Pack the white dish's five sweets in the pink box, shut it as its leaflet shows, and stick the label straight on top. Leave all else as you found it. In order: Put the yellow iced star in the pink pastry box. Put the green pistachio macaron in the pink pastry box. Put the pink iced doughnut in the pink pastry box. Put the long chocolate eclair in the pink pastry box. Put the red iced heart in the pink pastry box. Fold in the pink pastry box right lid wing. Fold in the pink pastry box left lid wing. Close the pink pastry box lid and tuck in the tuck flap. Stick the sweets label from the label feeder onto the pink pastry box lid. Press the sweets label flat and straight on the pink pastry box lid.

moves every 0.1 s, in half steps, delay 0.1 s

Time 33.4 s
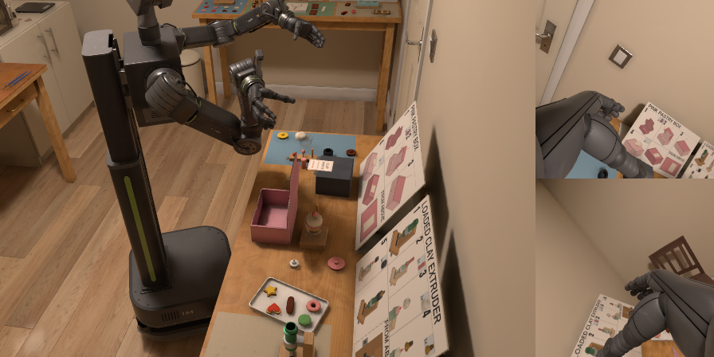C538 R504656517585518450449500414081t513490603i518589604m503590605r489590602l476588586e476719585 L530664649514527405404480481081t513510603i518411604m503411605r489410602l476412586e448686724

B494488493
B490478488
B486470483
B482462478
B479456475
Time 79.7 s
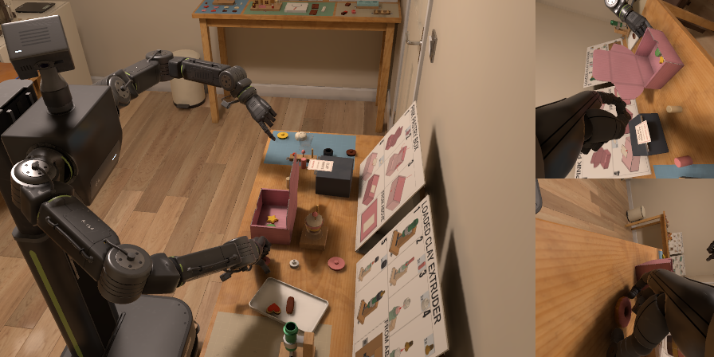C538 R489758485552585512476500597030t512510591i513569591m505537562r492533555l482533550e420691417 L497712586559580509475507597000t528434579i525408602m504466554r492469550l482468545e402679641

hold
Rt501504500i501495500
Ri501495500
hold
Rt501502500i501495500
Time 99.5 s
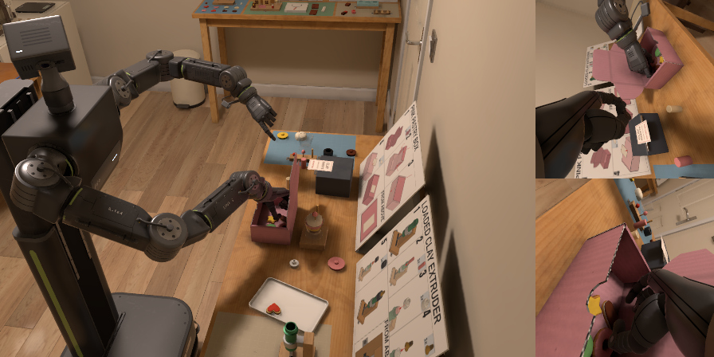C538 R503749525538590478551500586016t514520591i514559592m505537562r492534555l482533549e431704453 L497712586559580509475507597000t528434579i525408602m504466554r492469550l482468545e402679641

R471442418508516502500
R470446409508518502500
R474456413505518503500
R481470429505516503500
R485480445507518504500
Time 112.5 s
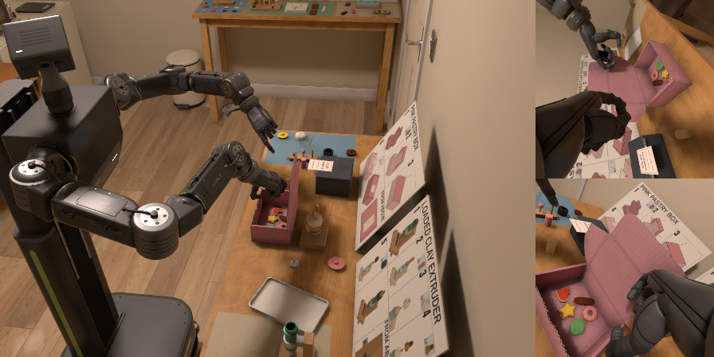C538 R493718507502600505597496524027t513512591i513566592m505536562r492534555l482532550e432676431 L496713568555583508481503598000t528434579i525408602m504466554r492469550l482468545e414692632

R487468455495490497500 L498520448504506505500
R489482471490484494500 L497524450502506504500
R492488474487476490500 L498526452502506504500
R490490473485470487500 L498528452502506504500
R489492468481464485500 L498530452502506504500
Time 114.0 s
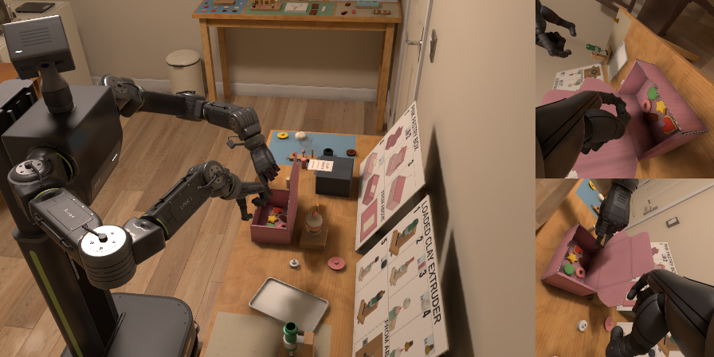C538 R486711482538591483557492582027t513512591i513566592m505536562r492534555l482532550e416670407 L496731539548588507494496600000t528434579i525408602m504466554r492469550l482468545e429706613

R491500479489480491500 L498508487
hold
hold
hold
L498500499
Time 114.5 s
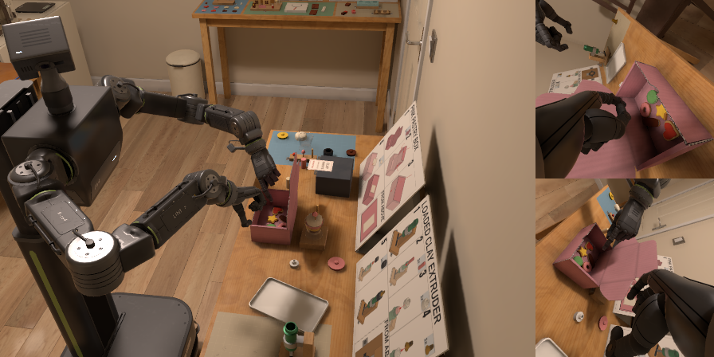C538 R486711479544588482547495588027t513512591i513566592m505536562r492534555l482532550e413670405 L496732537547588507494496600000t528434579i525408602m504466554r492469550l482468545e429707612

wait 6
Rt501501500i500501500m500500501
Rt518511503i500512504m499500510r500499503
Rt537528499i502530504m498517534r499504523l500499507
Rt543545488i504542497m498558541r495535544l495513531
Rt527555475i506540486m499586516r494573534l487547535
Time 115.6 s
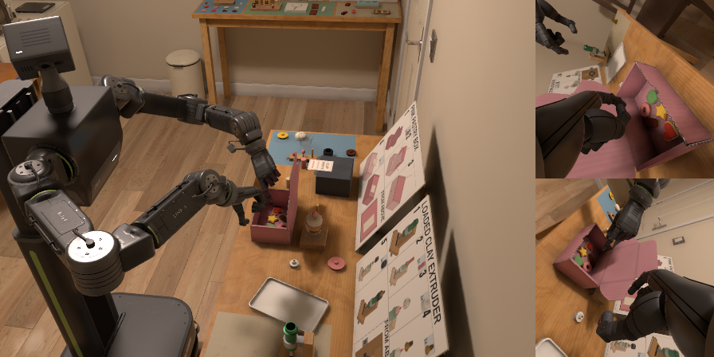C538 R486711479544588482547495588026t548535592i514595596m504552597r491537580l483532561e413669405 L496732537547588507494496600000t528434579i525408602m504466554r492469550l482468545e429707612

Rt501552469i508525486m500572493r495583504l482567515
Rt488535478r498558482l487555495
Rt489516489i504503498m500510492l494528486
R497500501t493503501i502495505m500490507r500502498l499509493
Rt495492510i502490509m500442514r502466517l502490507
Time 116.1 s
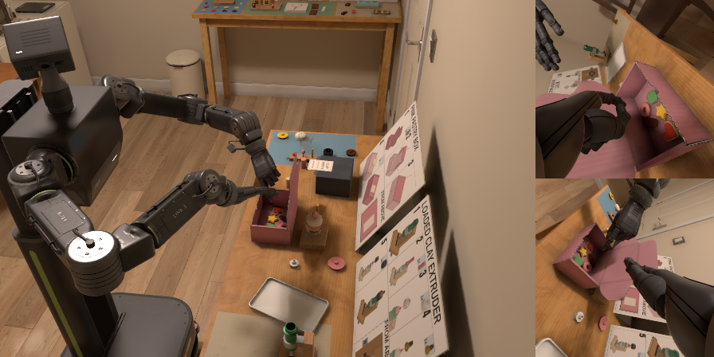C538 R486711479544588482547495588022t550586562i523619584m503622592r486620583l465600575e413670405 L496732537547588507494496600000t528434579i525408602m504466554r492469550l482468545e429707612

Rt489486515i502482514m501413486r505423506l509452511
Rt481482514i501481513m501427457r506417468l515432486
R497498501t484488509m501465453r504446451l513447462
Rt489493503i500492504r502484462l509478461
Rt496497500i500494503
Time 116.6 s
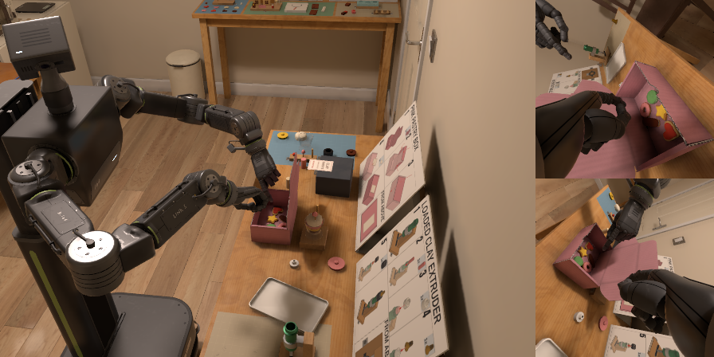C538 R486711479544588482547495588000t529568580i524596600m504533559r492530555l481531552e413670405 L496732537547588507494496600000t528434579i525408602m504466554r492469550l482468545e429707612

Rt499498500m500501495r500500495l501501494
Rt500498500r500501496 L497500498499498502500
L497504489499492506500
L496510479496486511500
Rt499500500 L496516467493478517500
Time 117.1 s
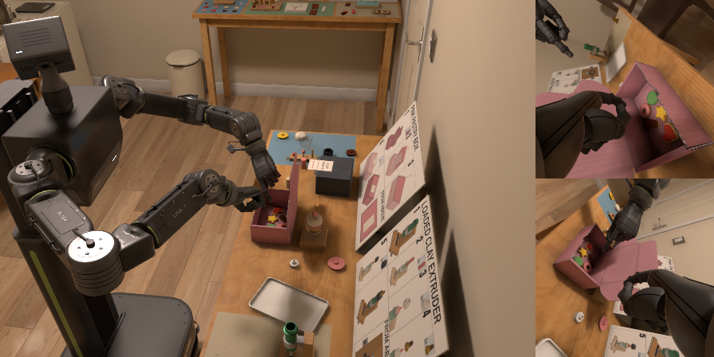C538 R486711479544588482547495588000t528565579i524592602m505534554r492532549l482532546e413670405 L496733535544590507491496599000t528434579i525408602m504466554r492469550l482468545e430708610

L495522460492472521500
L497526461491468523500
L497524466492470521500
L497522473493476517500
R503500499502500504500 L498520480494484510500
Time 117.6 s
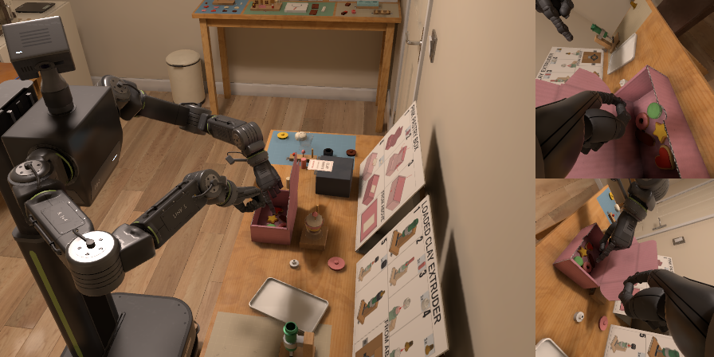C538 R486711479544588482547495588000t527566579i524592602m505534554r492532549l482532546e413670405 L495739527527596509470499596000t528434579i525408602m504466554r492469550l482468545e433712602

R517504491508498509500 L497522485
R528506484515498513500 L499526486499496502500
R535508479519498515500 L499528486
R544512477517498514500 L500534484
R560520477 L501548482
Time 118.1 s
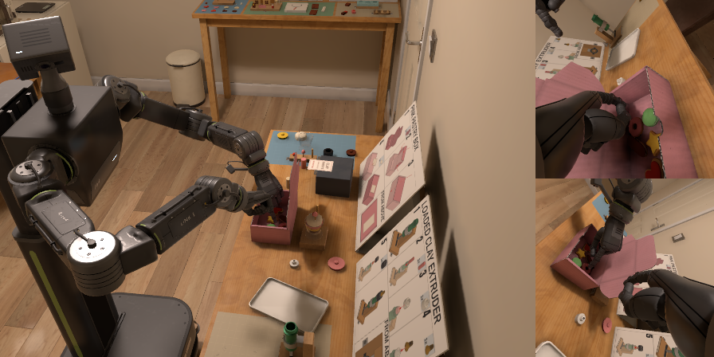C538 R492713476536593491546491588000t527566579i524592602m505534554r492532549l482532546e414670406 L495745524524597509467499594000t528434579i525408602m504466554r492469550l482468545e432715599

R573534482508500507500 L500556484
R581548496511500509500 L502552489
R570562511513500510500 L500542496
R541572526e536538546 L498534499
R503568532503500502500 L497526501
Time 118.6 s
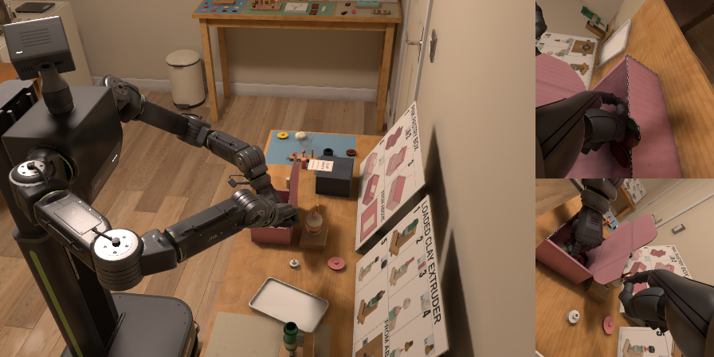C538 R506724476529596499547487588000t527566579i524592602m505534554r492532549l482532546e422678415 L496755522524597509467499594000t528434579i525407602m504466554r492469550l482468545e431718596

R463544525 L497514501
R440522516499500497500 Li500501500
R431514515497498494500
R433514524491498488500 Li501503501
R442514536486496480500
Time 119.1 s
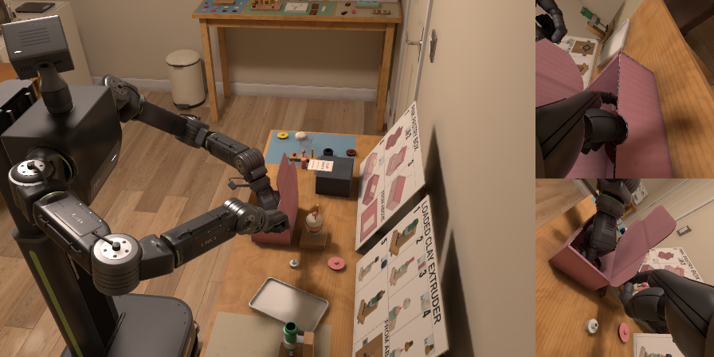C538 R496731481533595497546487588000t527566579i524592602m505534554r492532549l482532546e419679411 L496756521525597507467502594000t528434579i523405601m504466554r492469550l482468545e430719596

R457508547483494474500 Li502504501
R473502554480494470500 Li502504502
R491496559480494467500i501501499
R510492559478494466500i501501499 Li502504502
R524490553480494470500e534514545 Li502505502
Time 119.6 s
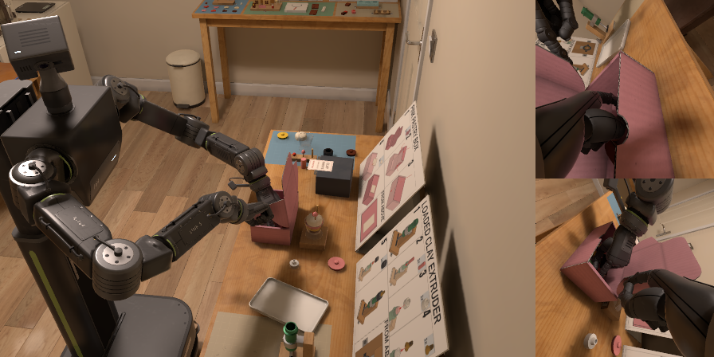C538 R491731491552584485540491591000t527566579i524591602m505534554r492532549l482532546e420684414 L496756522525597507467502594000t528434579i523406601m504466554r492469550l482468545e430719596

R536488546485496478500
R543492537490498485500 Li502506502
R547494527
R543498518
R533500510 Li502507502
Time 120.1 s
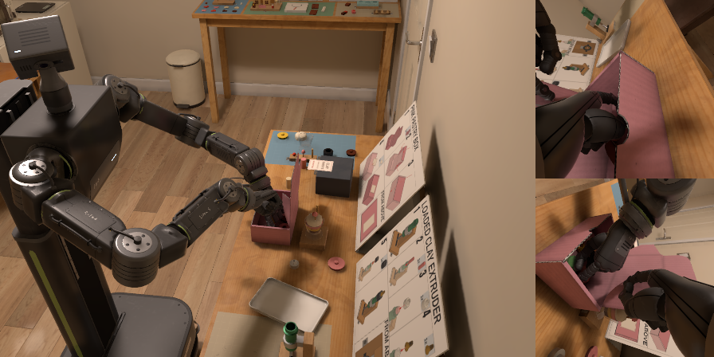C538 R501729499561577480537494592000t527566579i524591602m505534554r492532549l482532546e427684423 L496756521525597507467502594000t528434579i524406601m504466554r492469550l482468545e430719596

L497510501
R504500500 Li502508502
R485498494
R462496482i500501500 Li503508503
R445494468 L497502501
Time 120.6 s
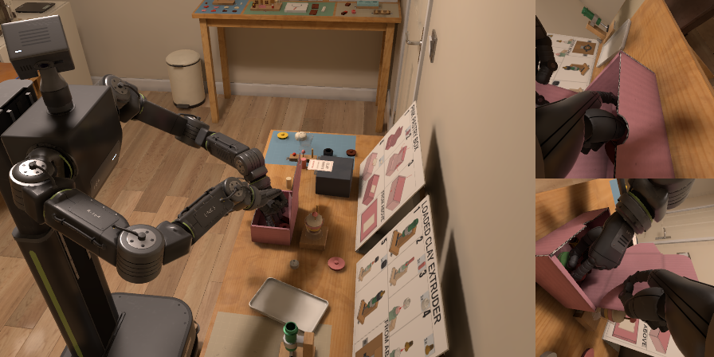C538 R500729499562576481537493593000t527566579i525593601m505534554r492532549l482532546e427684423 L496756521525597507467502594000t528434579i524406601m504466554r492469550l482468545e430719596

R446494450 L497484501
R448498449 L498462503i502510503
R439504469 L496434511
R430510497 L493418519i499498499
R431510515e485514489 L491420523i498494498
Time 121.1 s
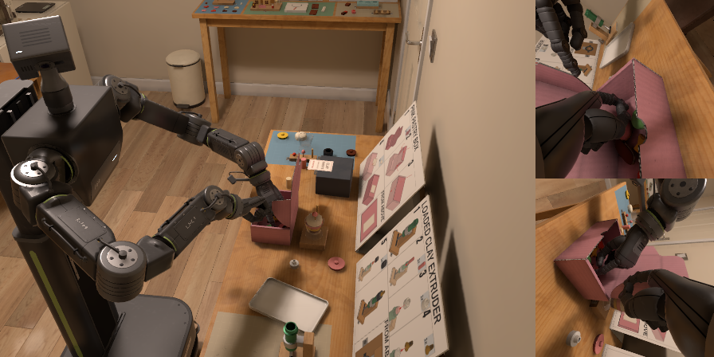C538 R488729491562576481537493593000t527566579i525593602m505534554r492532549l482532546e418686413 L495747523525597509467500594000t528434579i526415604m504466554r492469550l482468545e432716598

R447510520 L493434519i498493498
R469506514 L496460511i499496499
hold
hold
hold
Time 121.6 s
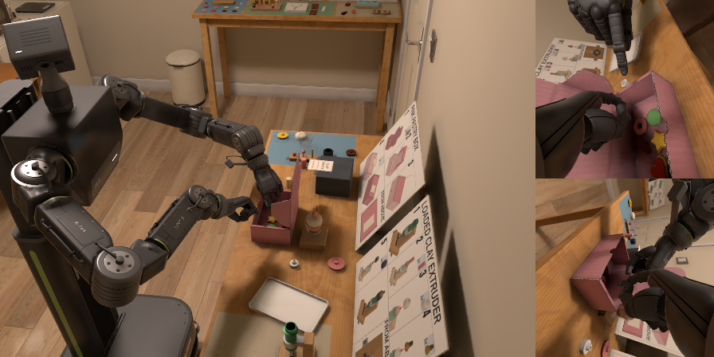C538 R481731494561576480538493592000t527566579i525593602m505534554r492532549l482532546e417688412 L495739525525597509467500594000t528434579i524408602m504466554r492469550l482468545e433713600

hold
R499502525500506504500
R501506549501514510500 L498498503
R507510564501520514500 L501490522499504497500
R512510563501520514500 L504480544500508493500
R518510557500520516500 L509466572498512487500
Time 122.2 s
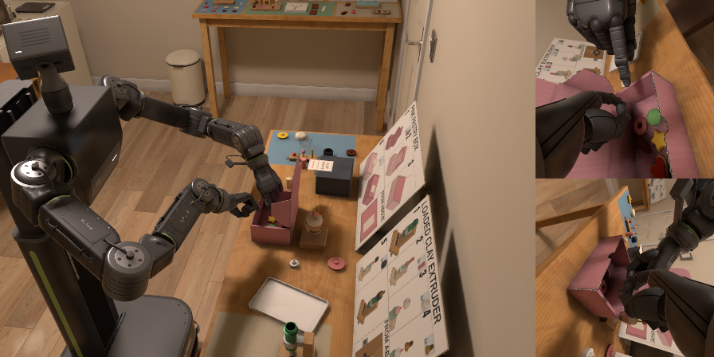C538 R482732501555580476545496589000t527566579i525593602m505534554r492532549l482532546e424690422 L495738527525596509468500595000t528434579i524408602m504466554r492469550l482468545e432712603

R525510552502522517500 L510456594497516485500
R541512554501526522500 L512450606498518483500
R554516554502530524500 L515448613498520483500
R554518550502528524500e538496594 L524448611498520483500
R546522540502524520500e527498581 L536448606498518483500
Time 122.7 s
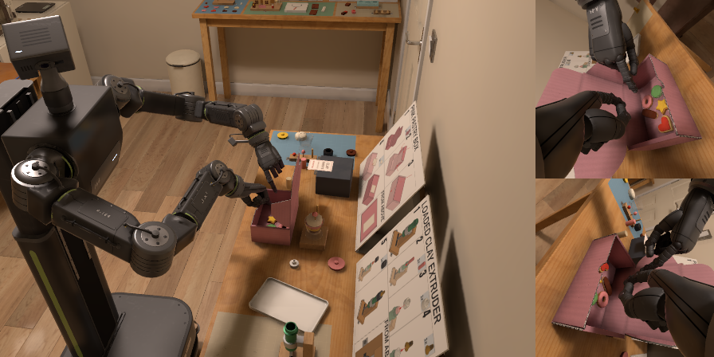C538 R490736513536588468561504579000t527566579i525593602m505534554r492532549l482532546e433691441 L498728548537593503480504598000t528434579i524408602m504466554r492469550l482468545e425704619

R533528531502516513500 L554450594495514493500
R525538524 L572454579494510503500
R518556520 L588460560490506513500
R518568517 L594470541490502517500e574462444
R512564511 L589502510491502520500e582462427
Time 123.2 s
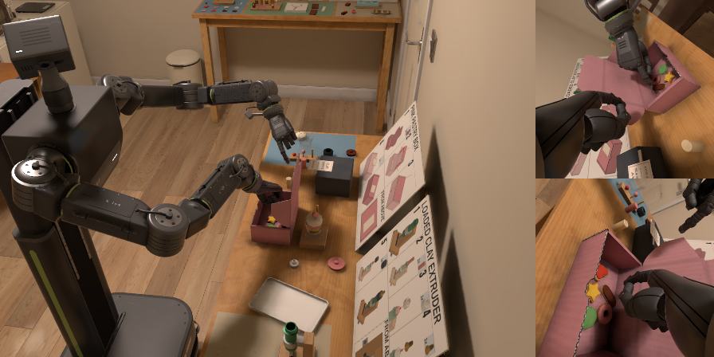C538 R497745520526590466568509573000t527566579i525593602m505534554r492532549l482532546e435694452 L513719566538592495489510599000t528434579i524408602m504466554r492469550l482468545e432697616

R505550507 L574534480492500521500e573468422
R499538502 L537562464e543496442
R497532498 L499570462499498506500e509518477
R497520498 L462552482
Ri500499500 L441528503501500498500
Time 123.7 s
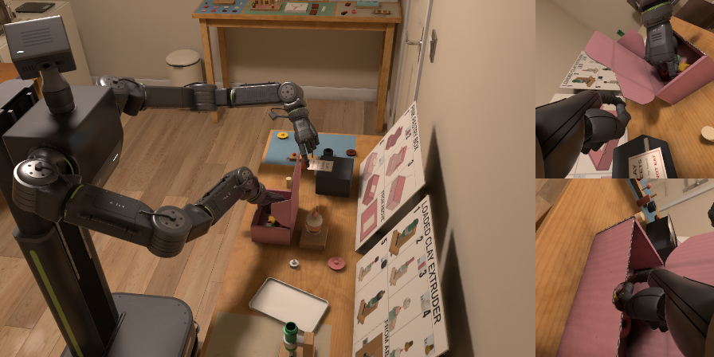C538 R498754521527590466568507573000t527566579i523593602m505534554r492532549l482532546e434699455 L523728563527596490488514598000t528434579i524408602m504466554r492469550l482468545e438696608

Ri502498501 L431514511501502494500
L428512505503502488500
L430512489505504480500
R500510496496502502500i503498501 L438510476507504472500
L450504462507506467500
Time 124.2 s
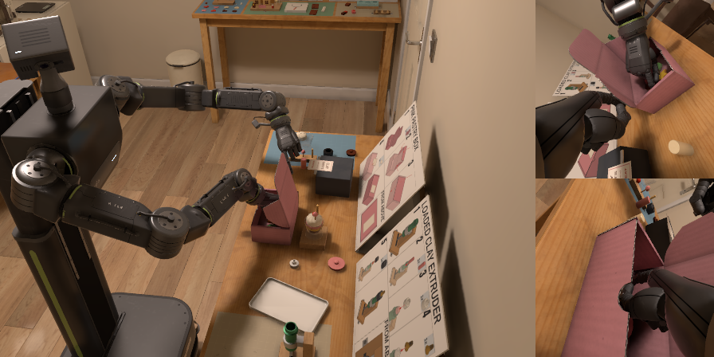C538 R498754521528591468568506574000t527566579i522593602m505534554r492532549l482532546e434699454 L509731563536593492490512599000t528434579i523408602m504466554r492469550l482468545e426699621

Ri504498501 L466500450508508463500e468516516
L483494442508508463500
Ri505498500 L497492438507506465500
L512490440504504472500i501499499
Ri505497500 L522492446503504479500i501498499
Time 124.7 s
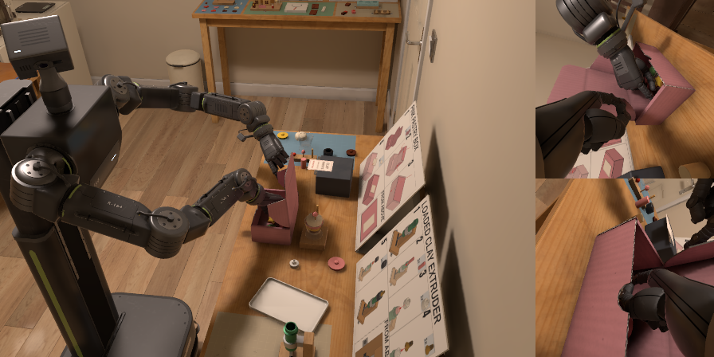C538 R498754521528591468568505573000t527566579i522593602m505534554r492532549l482532546e434699455 L505730552559581496497508600000t528434579i524409602m504466554r492469550l482468545e422703622

R498510496i505497500 L532494454
Ri506497501 L535498463
Ri506496501 L528500475
L518502485
L506500494i500498500
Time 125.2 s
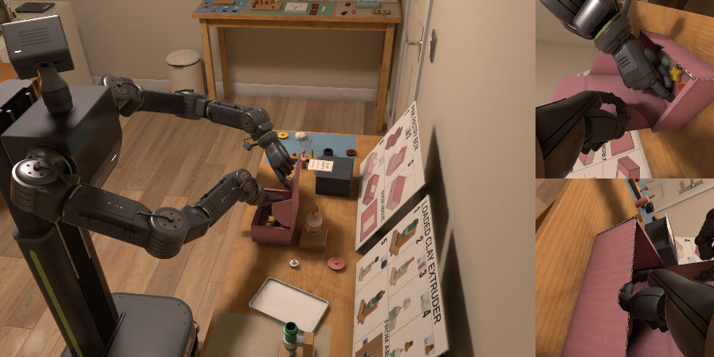C538 R498754521528591468568505573000t527566579i523593601m505534554r492532549l482532546e434699455 L511730544564576495499507600000t528434579i525408602m504466554r492469550l482468545e428705615

L494498503
L475496523
R498506496 L462494542i499500500
R498492496i506495502 L465492561
R496472495i506495502 L477492568i499501500
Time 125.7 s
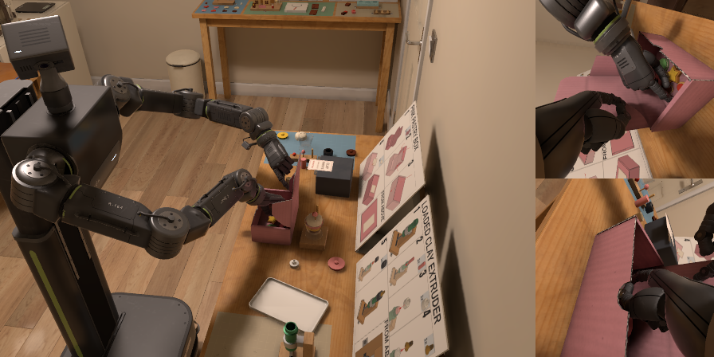C538 R498754521527591467568505573000t527566579i524594601m505534554r492532549l482532546e434699454 L508729548565576495499507600000t528434579i525406602m504466554r492469550l482468545e423703621

R491446492 L484480555i500501500
R487428486i499500501 L485466538i500501500
R481424477i496503500e508460466 L485452519
R477432473i495503499 L483448509
R476450474499496497500 L487444499
